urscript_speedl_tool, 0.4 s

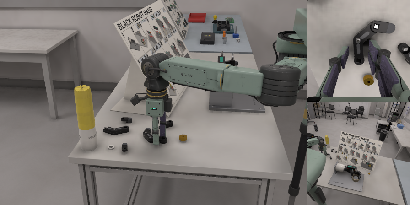R -1 584 982, 0 100 0, 21 0 98, 40. Base. Camera 609, -1 43 90, 100 2 0

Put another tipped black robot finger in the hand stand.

speedl(in_tool([0.000, 0.000, 0.008, 0.00, 0.00, -0.02]), a=5)
rq_move(255)
set_base([0.000, 0.000, 0.000])
